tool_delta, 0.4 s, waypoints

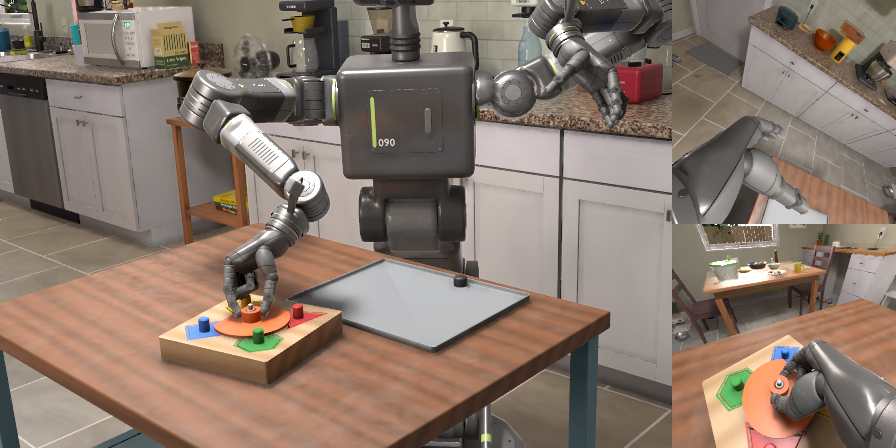R -169 531 1329, 3 79 -61, -100 0 -5, 15, tips 15 25 124, 15 64 125, 7 45 63, -10 43 56, -22 42 51. L 407 255 1504, -42 53 -73, -90 -36 25, 96, tips 15 12 123, 21 -106 124, 4 -106 125, -13 -107 122, -28 -104 102. Base. Camera 595, -2 29 96, 100 6 0

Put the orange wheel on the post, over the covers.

R499500501500500500499t500499500i500500500m500500500r500499500l500500500 L500500500500500500500 B500500500
